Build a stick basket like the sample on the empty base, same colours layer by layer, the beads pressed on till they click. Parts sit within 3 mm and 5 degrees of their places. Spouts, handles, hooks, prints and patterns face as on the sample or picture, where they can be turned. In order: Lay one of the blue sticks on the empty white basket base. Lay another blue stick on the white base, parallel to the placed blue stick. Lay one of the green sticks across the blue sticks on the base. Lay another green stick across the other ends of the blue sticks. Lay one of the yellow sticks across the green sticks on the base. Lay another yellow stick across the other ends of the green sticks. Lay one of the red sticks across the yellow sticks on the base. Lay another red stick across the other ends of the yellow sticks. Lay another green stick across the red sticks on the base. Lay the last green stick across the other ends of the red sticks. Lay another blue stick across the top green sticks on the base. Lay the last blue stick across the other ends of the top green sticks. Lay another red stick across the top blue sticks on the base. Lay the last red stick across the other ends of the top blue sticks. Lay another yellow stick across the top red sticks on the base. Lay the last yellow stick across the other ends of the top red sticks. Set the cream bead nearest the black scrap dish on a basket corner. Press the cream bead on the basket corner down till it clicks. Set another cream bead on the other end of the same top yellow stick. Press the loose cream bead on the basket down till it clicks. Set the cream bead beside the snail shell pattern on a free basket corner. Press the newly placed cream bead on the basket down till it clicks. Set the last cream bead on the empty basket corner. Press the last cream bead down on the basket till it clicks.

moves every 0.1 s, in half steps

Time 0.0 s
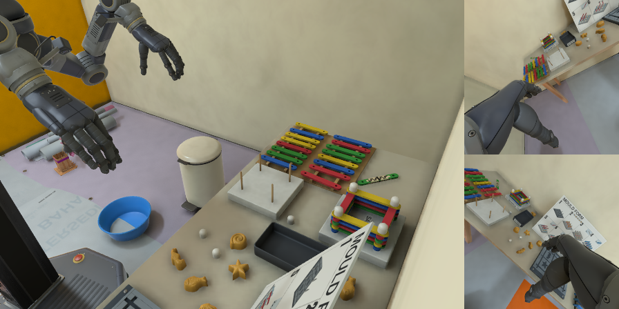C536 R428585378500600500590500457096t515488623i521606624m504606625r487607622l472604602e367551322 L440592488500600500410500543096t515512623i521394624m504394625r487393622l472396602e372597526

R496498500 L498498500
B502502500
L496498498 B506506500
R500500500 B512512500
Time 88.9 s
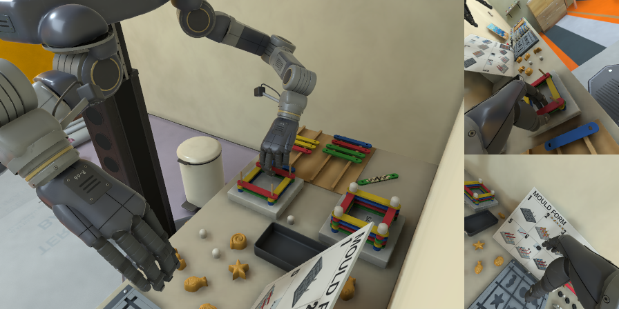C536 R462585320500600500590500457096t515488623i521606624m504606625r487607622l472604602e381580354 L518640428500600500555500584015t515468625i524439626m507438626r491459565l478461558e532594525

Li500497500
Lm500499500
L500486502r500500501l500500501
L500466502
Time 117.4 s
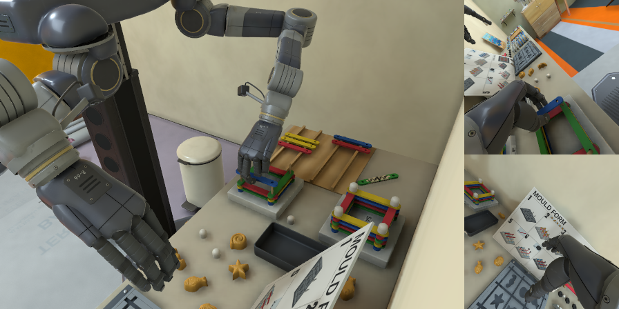C536 R462585320500600500590500457096t515488623i521606624m504606625r487607622l472604602e381580354 L505630410500600500562500579014t515468624i523438626m506439626r490460564l479461558e544570502

L500504502
L500504504
hold
hold
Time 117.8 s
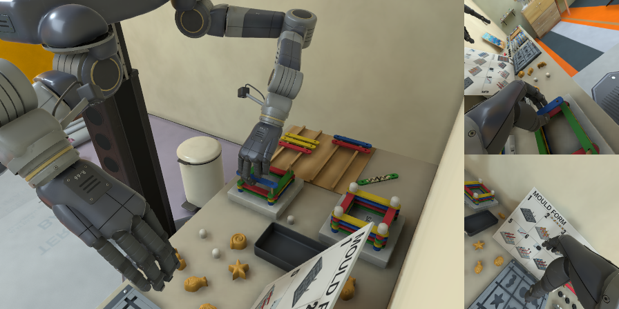C536 R462585320500600500590500457096t515488623i521606624m504606625r487607622l472604602e381580354 L505631410500600500562500579014t515468624i523438626m506439626r490460564l479461558e544570502

hold
hold
L500510502
L500522502
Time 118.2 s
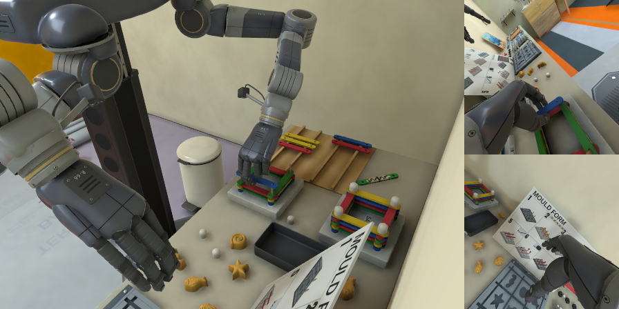C536 R462585320500600500590500457096t515488623i521606624m504606625r487607622l472604602e381580354 L505632410500600500562500579014t515468624i523438626m506439626r490460564l479461558e544571502

L498526502e498510498
L498522502e498506496
hold
L500502502
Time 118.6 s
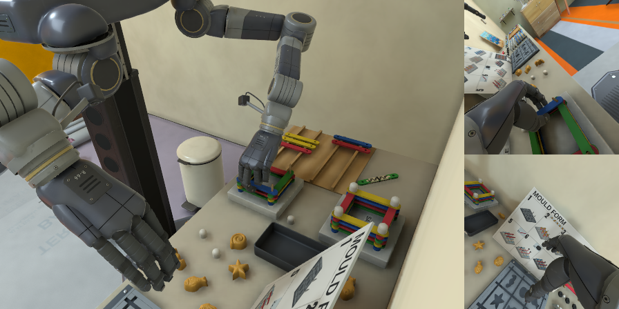C536 R462585320500600500590500457096t515488623i521606624m504606625r487607622l472604602e381580354 L505636410500600500562500579014t515468624i523438626m506439626r490460564l479461558e543573502

hold
hold
Lt500499500
Lm500501500
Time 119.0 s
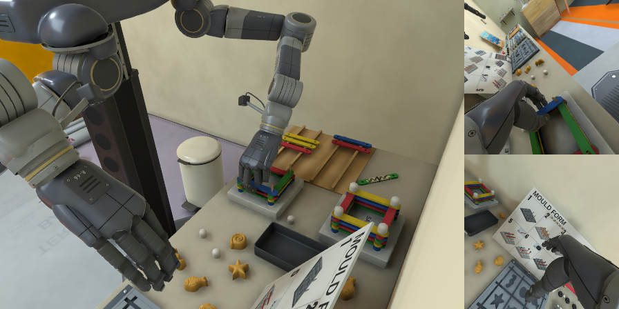C536 R462585320500600500590500457096t515488623i521606624m504606625r487607622l472604602e381580354 L505636410500600500562500579014t515468625i523438626m506439626r490460564l479461558e543573502

Lt500501500i500499500m500499500
Lt500502500i500497500m500498500
Lt500502500m500497500
Li500499500
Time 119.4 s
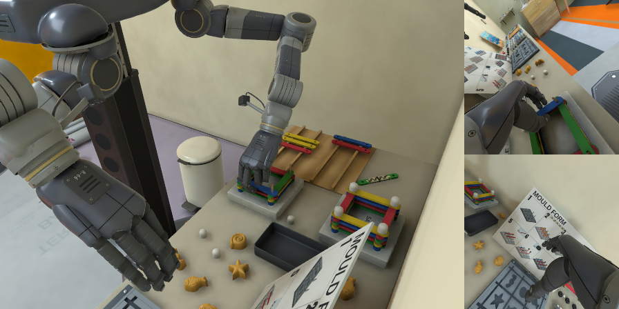C536 R462585320500600500590500457096t515488623i521606624m504606625r487607622l472604602e381580354 L505636410500600500562500579018t515470625i523436625m506437626r490460564l479461558e543573502

L498496502r500500501l500500501
L498476502
L502452504r500500501
L515434515r500500501e507466519
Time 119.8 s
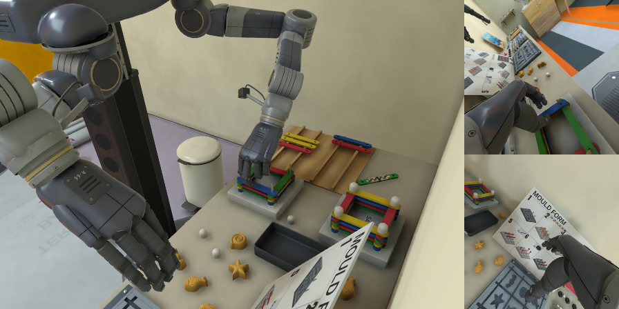C536 R462585320500600500590500457096t515488623i521606624m504606625r487607622l472604602e381580354 L505631410500600500562500579019t515470625i523436625m507436626r490460565l478461559e544570502

L534430531e505462535
L554454548m500500499
L574484560
L581500567e489514567
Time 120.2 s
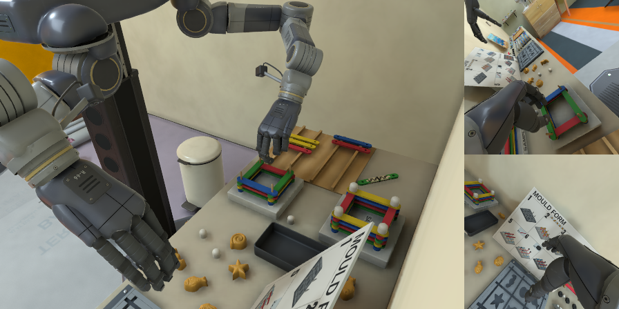C536 R462585320500600500590500457096t515488623i521606624m504606625r487607622l472604602e381580354 L519621420500600500562500579019t515470625i523436625m506436625r490460566l478461559e544567514

L581502567500498500500l500500501e487508563
L581502565e486506555
L579502566e484508551
L581506567500498500500e485508543
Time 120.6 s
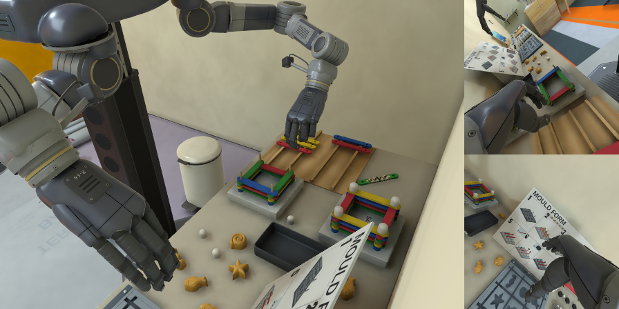C536 R462585320500600500590500457096t515488623i521606624m504606625r487607622l472604602e381580354 L537622434500600499561501579019t515470625i523436625m506436625r490460566l478461560e541569527

L581510565e487506533
L579516564e488508527
L577524564502498498500e491512517
L577528562e493512509
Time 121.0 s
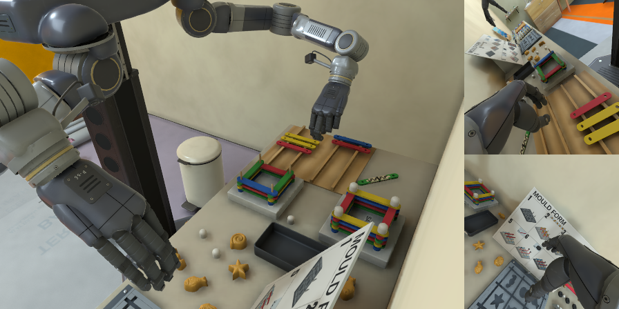C536 R462585320500600500590500457096t515488623i521606624m504606625r487607622l472604602e381580354 L555627448500600500560500580019t515470625i523436625m506436625r490460566l478461560e538571534

L577528562500498500500e496510504
L577528562e500508496
L577528562e503508488
L575532562e508508479
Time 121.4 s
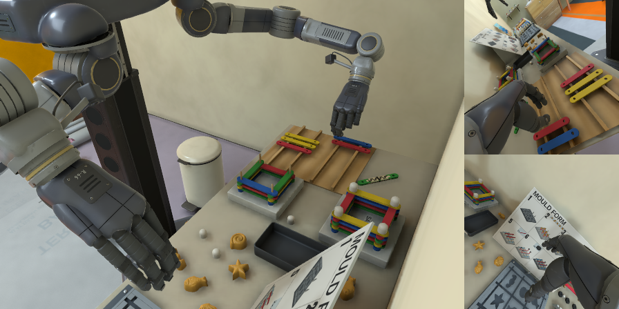C536 R462585320500600500590500457096t515488623i521606624m504606625r487607622l472604602e381580354 L573633461500600499559501581019t515470625i523436625m506436625r490460566l478461560e538573534

L570538558
L549546540
L526550522
L509540509
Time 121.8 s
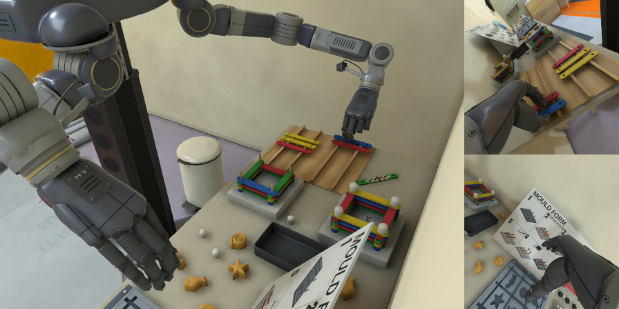C536 R462585320500600500590500457096t515488623i521606624m504606625r487607622l472604602e381580354 L583643468499600499559501581019t515470625i523436625m506436625r490460566l478461560e539577528

L502524502
L500516504
L502512506
hold
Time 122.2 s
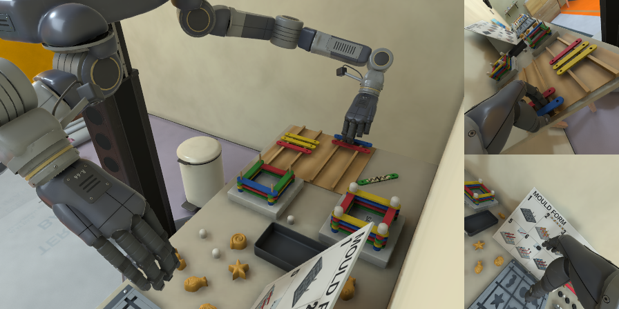C536 R462585320500600500590500457096t515488623i521606624m504606625r487607622l472604602e381580354 L583646469500600499559500581018t515470625i523436625m506437624r490460566l478461560e538579526

Lm500499501
hold
L498500502m500499501
hold
hold
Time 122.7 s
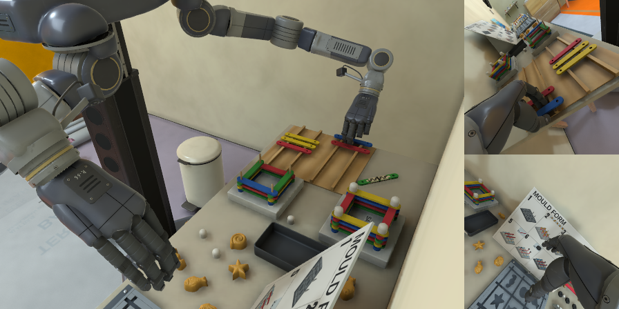C536 R462585320500600500590500457096t515488623i521606624m504606625r487607622l472604602e381580354 L583647469500600500559500581019t515470625i523436625m506436626r490460566l478461560e538579526

Lt500497500i501503500m500502500
Lt500494500i501505500m500505500
Li500505500m500505500
Lt500499500i500501500m500503500
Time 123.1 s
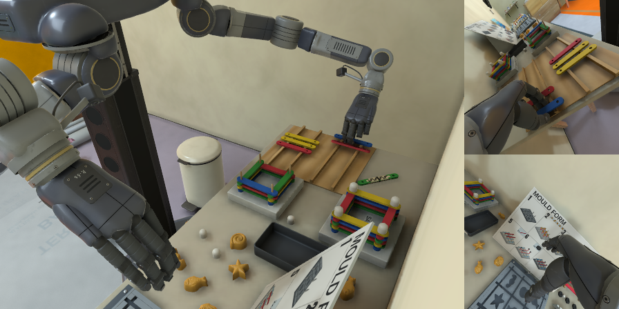C536 R462585320500600500590500457096t515488623i521606624m504606625r487607622l472604602e381580354 L583647469500600500559500581013t515467625i524439626m506439626r490460566l478461560e538579526

L500498502t500498499i499501499m500500499r500500499l501500499
L498482500
L492460497e503476514
L473442486r500500499l500500499
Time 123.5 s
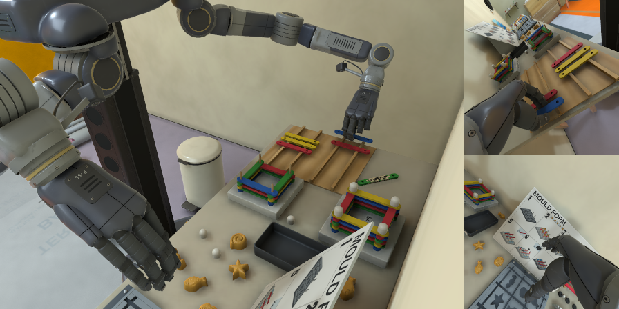C536 R462585320500600500590500457096t515488623i521606624m504606625r487607622l472604602e381580354 L582641468500600500559500581013t515468625i523439625m506439625r490460565l479461559e539577528

L450434470
L433440459
L425448454e492484527
L424452450e497480518
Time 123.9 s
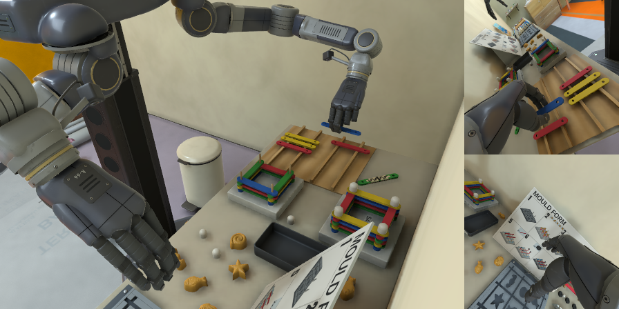C536 R462585320500600500590500457096t515488623i521606624m504606625r487607622l472604602e381580354 L567629459500600500559500581013t515467625i523439625m506438625r490460565l479461558e537572536

L422454450e499482510
L420458450e502482504
L420462450e504484498
L418474447e507488491
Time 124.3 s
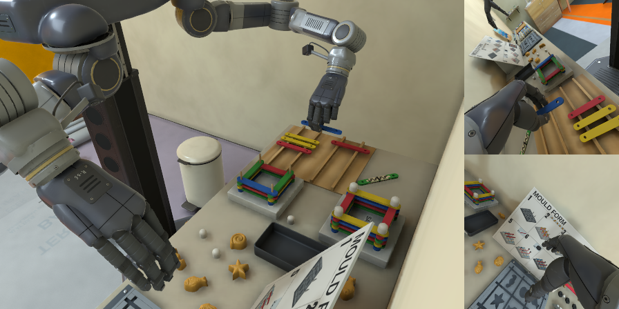C536 R462585320500600500590500457096t515488623i521606624m504606625r487607622l472604602e381580354 L550620448500600500559500581013t515467625i523439625m506438625r490460565l479461558e537568537

L416486445
L414494445
L412498447e515492467
L414500447
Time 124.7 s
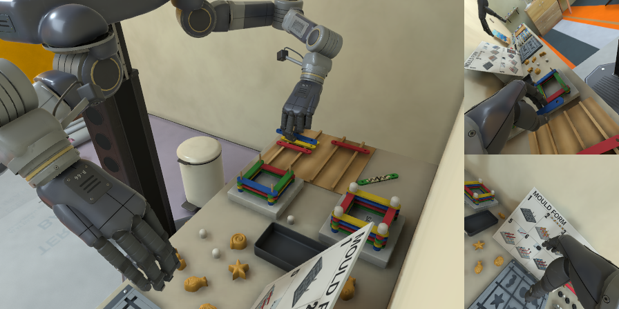C536 R462585320500600500590500457096t515488623i521606624m504606625r487607622l472604602e381580354 L531619436500600500559500581013t515467625i523439625m506438625r490460565l479461558e539566532

L418502447
L433512459
L456520474
L479516490
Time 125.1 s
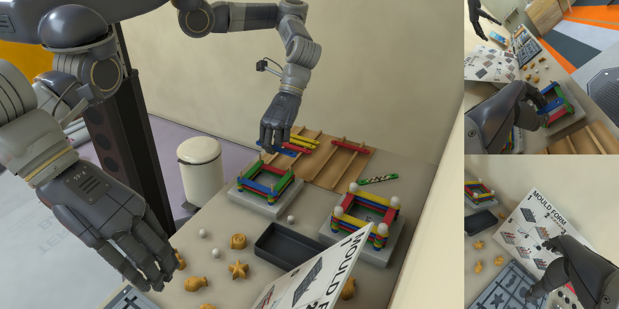C536 R462585320500600500590500457096t515488623i521606624m504606625r487607622l472604602e381580354 L518622428500600500559500581013t515467625i523439625m506438625r490460565l479461558e542567524

L492506499
hold
hold
L502510504500498500500e500498502
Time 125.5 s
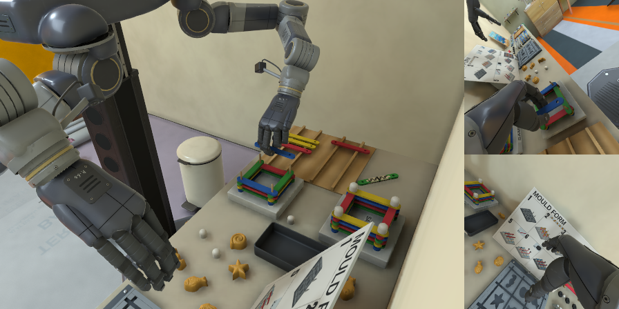C536 R462585320500600500590500457096t515488623i521606624m504606625r487607622l472604602e381580354 L518622428500600500559500581013t515467625i523439625m506438625r490460565l479461558e542568524

L503522508
L503524508
L501522508
L498518504
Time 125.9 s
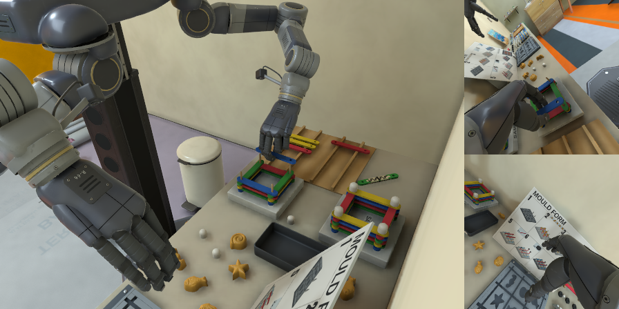C536 R462585320500600500590500457096t515488623i521606624m504606625r487607622l472604602e381580354 L518628429500600500558500581013t515467625i523439625m506438625r490460565l479461558e541569525

L496516498
L498510498
L500506500
L500504502
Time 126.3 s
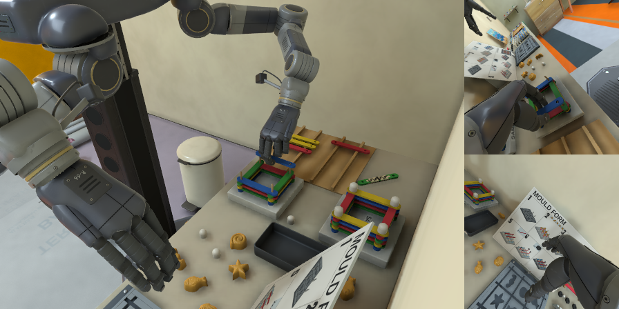C536 R462585320500600500590500457096t515488623i521606624m504606625r487607622l472604602e381580354 L518630428500600500558500581013t515467625i523439625m506438625r490460565l479461558e541571524

L498504504
hold
hold
hold
L500510502
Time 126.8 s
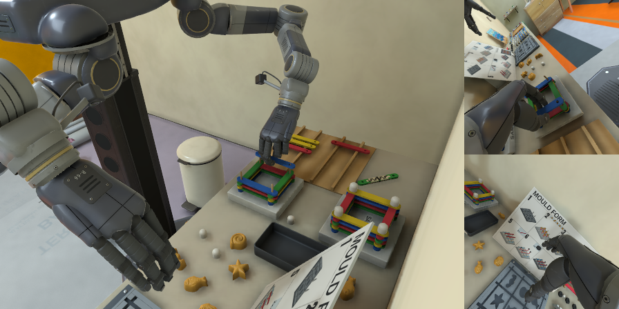C536 R462585320500600500590500457096t515488623i521606624m504606625r487607622l472604602e381580354 L518631428500600500558500581013t515467625i523439625m506438625r490460565l479461558e541571524

L500522502
L498526502e498510498
L498522502e500504498
L500512502e500502500
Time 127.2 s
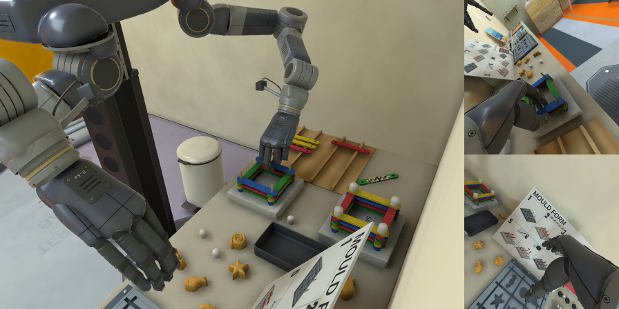C536 R462585320500600500590500457096t515488623i521606624m504606625r487607622l472604602e381580354 L518636428500600500558500581013t515467625i523439625m506438625r490460565l479461558e541573524

Le500502500
hold
hold
hold
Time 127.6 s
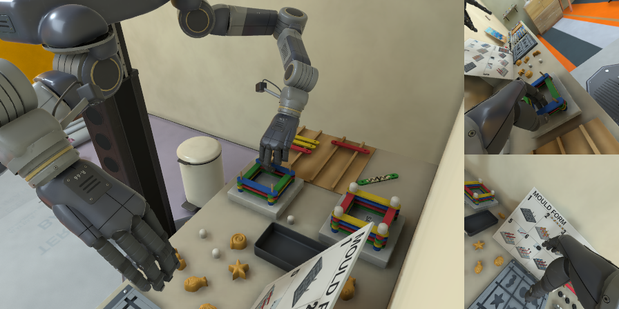C536 R462585320500600500590500457096t515488623i521606624m504606625r487607622l472604602e381580354 L518636428500600500558500581013t515467625i523439625m506438625r490460565l479461558e541574524

hold
Lt500499500i500501500
Lt500499500i500501500
Lt500502500i500498500m500498500
Lt500503500i500497500m500497500
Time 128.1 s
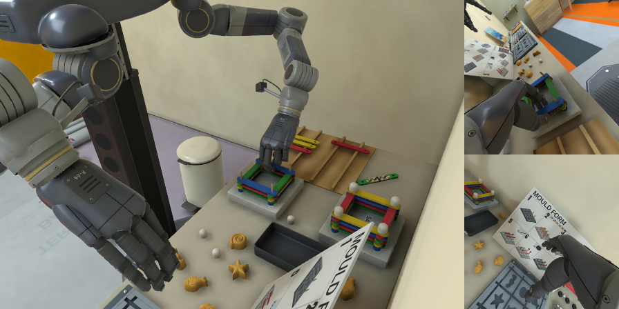C536 R462585320500600500590500457096t515488623i521606624m504606625r487607622l472604602e381580354 L518636428500600500558500581015t515468625i524439625m506438625r490460565l479461558e541574524

Lt500504500i500496500m500496500
Li500498500m500498500
Li500499500r500500501l500500501
hold
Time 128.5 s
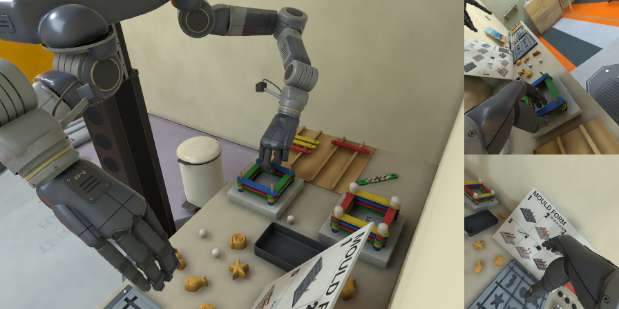C536 R462585320500600500590500457096t515488623i521606624m504606625r487607622l472604602e381580354 L518636428500600500558500581022t515472625i524435625m507435625r490460565l479461559e541574524

L500488502
L500470502r500500501
L501448510
L504430520
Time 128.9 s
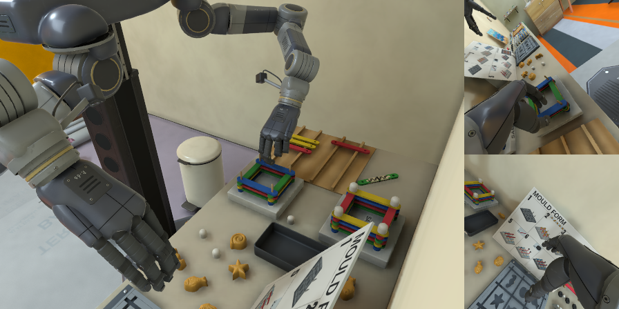C536 R462585320500600500590500457096t515488623i521606624m504606625r487607622l472604602e381580354 L519628429500600500558500581022t515472625i524435625m507435625r490460566l479461559e541571525

L515438543e491470543
L527468568e479480565
L536500583
L535522585
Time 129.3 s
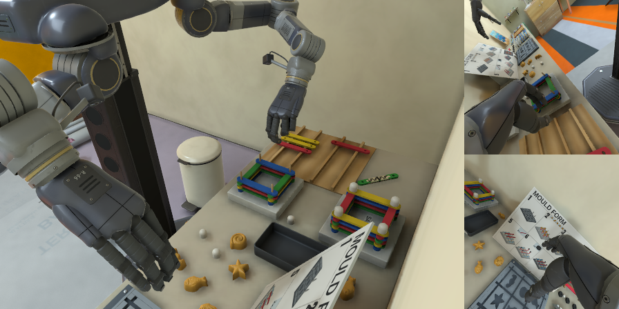C536 R462585320500600500590500457096t515488623i521606624m504606625r487607622l472604602e381580354 L525623444500600500558500581022t515472625i524435625m507435625r490460566l479461559e537567538

L532540577e461524559
L527558564e467526542
L520558550e471526532
L513546535
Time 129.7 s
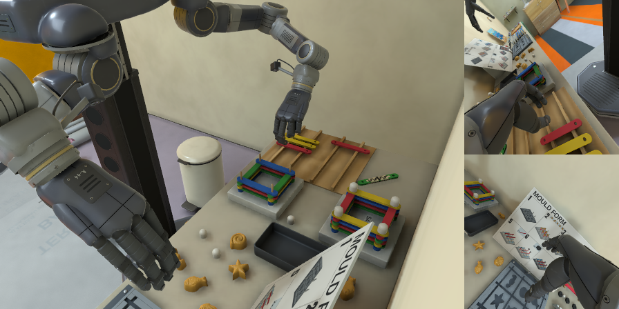C536 R462585320500600500590500457096t515488623i521606624m504606625r487607622l472604602e381580354 L531633456500600499558501581022t515472625i524435625m507435625r490460566l479461559e529573549

L508528523
hold
hold
hold
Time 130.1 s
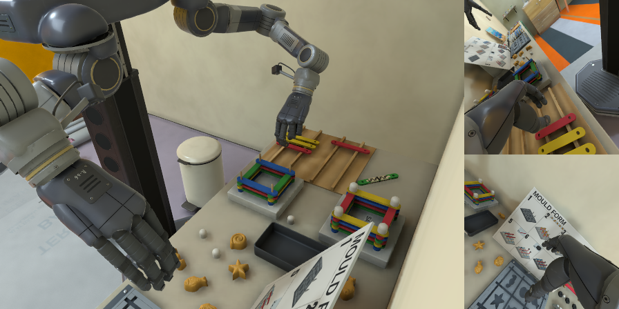C536 R462585320500600500590500457096t515488623i521606624m504606625r487607622l472604602e381580354 L532637458500600500558500581022t515472625i524435625m507435625r490460566l479461559e527575550

hold
hold
hold
L500498500
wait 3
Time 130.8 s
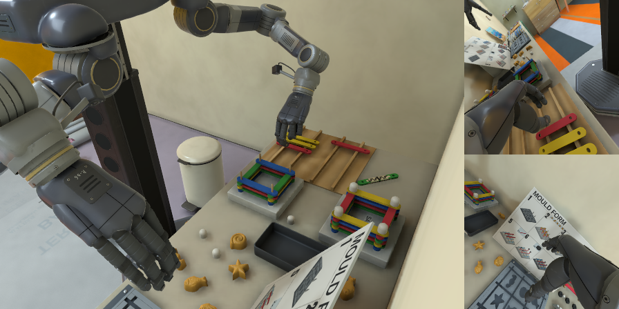C536 R462585320500600500590500457096t515488623i521606624m504606625r487607622l472604602e381580354 L532637458500600500558500581022t515472625i524435625m507435625r490460566l479461559e528575550

L509506517t500498500i500501500m500501500
L518514529
L516526529m500501500
L510534521
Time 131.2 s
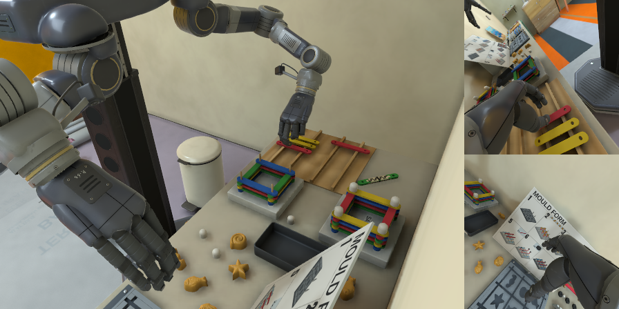C536 R462585320500600500590500457096t515488623i521606624m504606625r487607622l472604602e381580354 L535639462500600500558500581019t515470625i524436625m507436625r490460566l479461559e525577552

L505532510e498510498
L502524504
L500516500
L496510498
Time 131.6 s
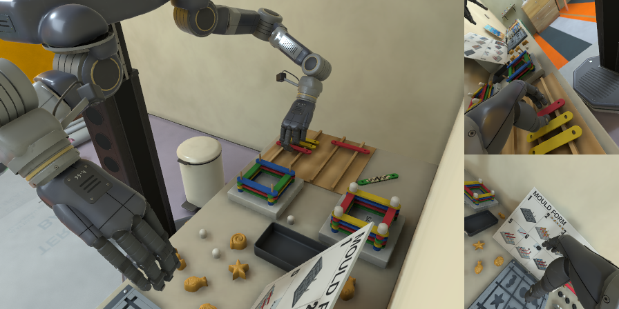C536 R462585320500600500590500457096t515488623i521606624m504606625r487607622l472604602e381580354 L536646463500600500558500581019t515470625i524436625m506436625r490460566l479461559e525579552

L498506500
hold
hold
hold
Lt500494500i500505500m500505500
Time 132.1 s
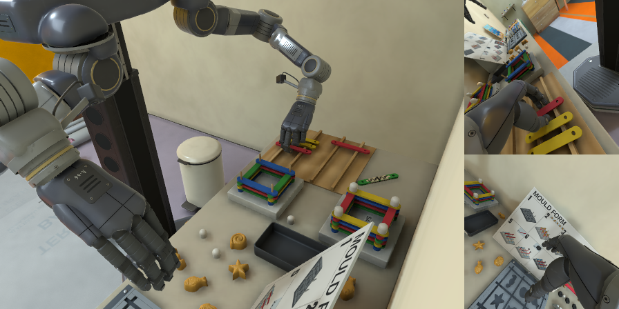C536 R462585320500600500590500457096t515488623i521606624m504606625r487607622l472604602e381580354 L536647463500600500558500581019t515470625i524436625m506436625r490460566l479461559e525580551

hold
Lt500494500i500505500m500505500
Lt500497499i500501500m500501500
L498492502i500501499m500500499r500500499
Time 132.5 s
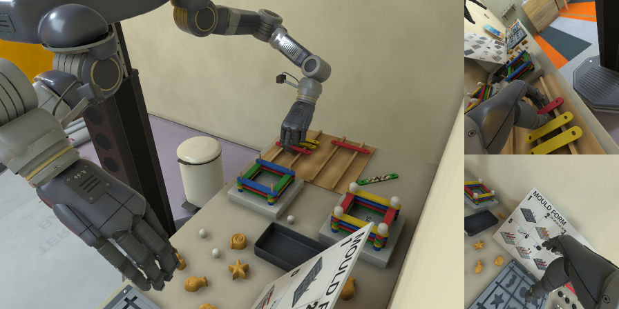C536 R462585320500600500590500457096t515488623i521606624m504606625r487607622l472604602e381580354 L536647463500600500558500581013t515467625i524439626m507439626r490460566l479461559e525580551

L498478502l500500499
L496460496500496500500t501497499
L495442488500486500500e503470508
L494434479500474500500e503464510
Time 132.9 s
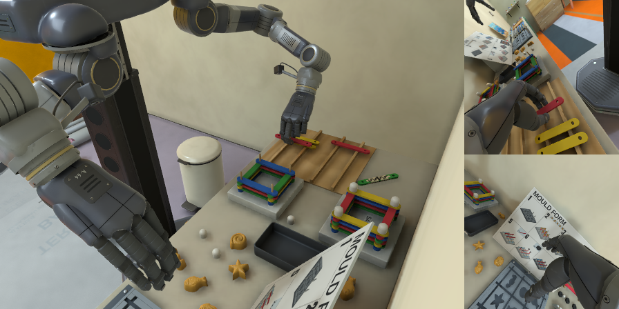C536 R462585320500600500590500457096t515488623i521606624m504606625r487607622l472604602e381580354 L535637461500600500552500585013t515467625i524439625m507438625r490460565l478461558e525576553

L490434469500462500500e505458508
L489436461500452500500
L489436457500446500500
L488448453500444500500
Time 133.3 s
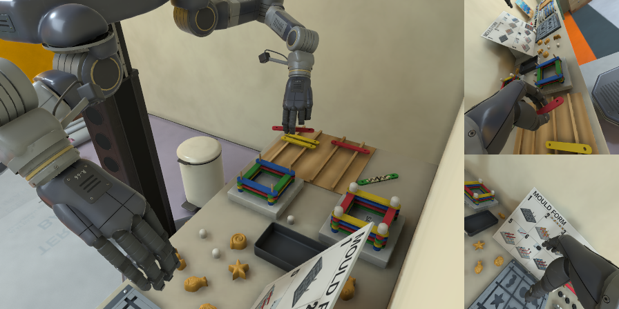C536 R462585320500600500590500457096t515488623i521606624m504606625r487607622l472604602e381580354 L533623452500600501518499598013t515467625i524439625m507438625r490460565l478461558e527565554

L484466447500444500500
Re500502500 L482478442498444500500e536468457
L483488438498444500500e537522443
L483496436498442502500e540554425
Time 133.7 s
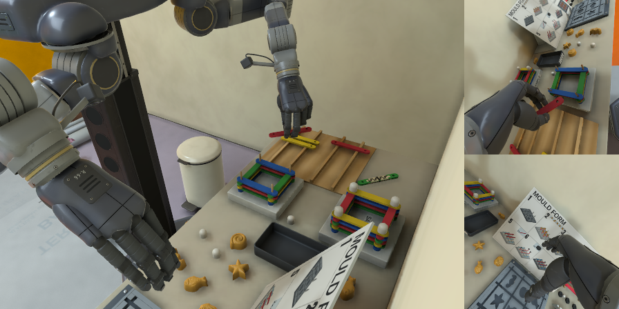C536 R462585320500600500590500457096t515488623i521606624m504606625r487607622l472604602e381580354 L529619439500600501477499597013t515467625i524439625m507438625r490460565l478461558e534560544

L483500432498438500500e546548401
L484498428498436500500
L484496425498440500500
L482498424500446500500
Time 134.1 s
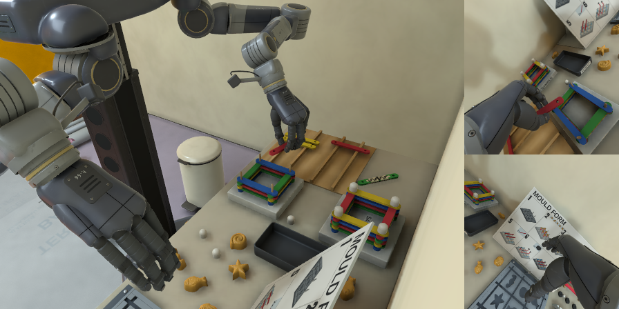C536 R462585320500600500590500457096t515488623i521606624m504606625r487607622l472604602e382580354 L525619423499600500437500577013t515467625i524439625m507438625r490460565l478461558e543569519

L479502430500452498500e511508364
L481506436500460498500e499506382
L488514453500474500500e494508421
L492518473498488500500
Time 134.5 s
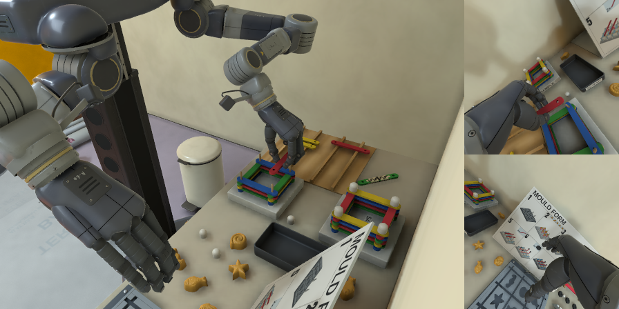C536 R462585320500600500590500457096t515488623i521606624m504606625r487607622l472604602e381580354 L522621410500600500419500559013t515467625i524439625m507438625r490460565l478461558e543571494

L497512492
hold
hold
hold
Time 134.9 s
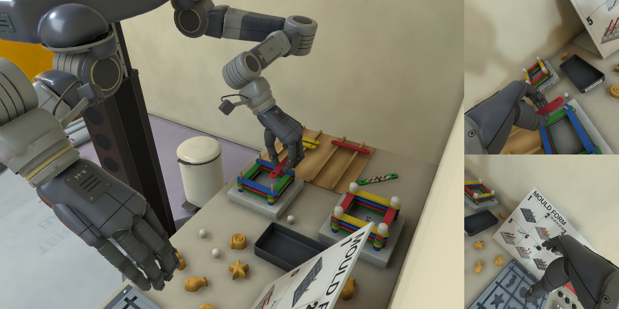C536 R462585320500600500590500457096t515488623i521606624m504606625r487607622l472604602e381580354 L522622410500600500419500559013t515467625i524439625m507438625r490460565l478461558e542572492

L496512502
L494522504
L491526507
L493522508
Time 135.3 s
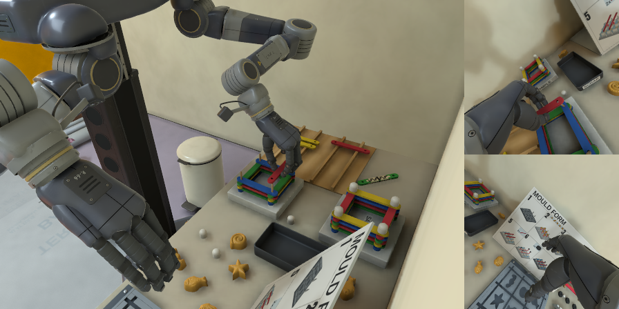C536 R462585320500600500590500457096t515488623i521606624m504606625r487607622l472604602e381580354 L521627410500600500419500559013t515467625i524439625m507438625r490460565l478461558e542574493

L498518504
L504514500
L504510498
L500506500
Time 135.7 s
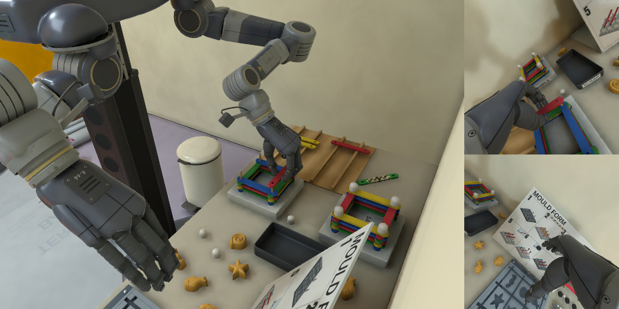C536 R462585320500600500590500457096t515488623i521606624m504606625r487607622l472604602e381580354 L521630410500600500419500559013t515467625i524439625m507438625r490460565l478461558e541576493

L498504502
L498504504
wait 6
L500500504
hold
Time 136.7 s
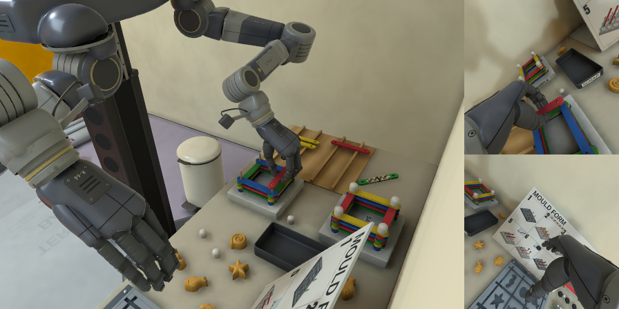C536 R462585320500600500590500457096t515488623i521606624m504606625r487607622l472604602e381580354 L521631410500600500419500559013t515467625i524439625m507438625r490460565l478461558e541577493

hold
hold
L498506502
L498516502e500500498
L500518502
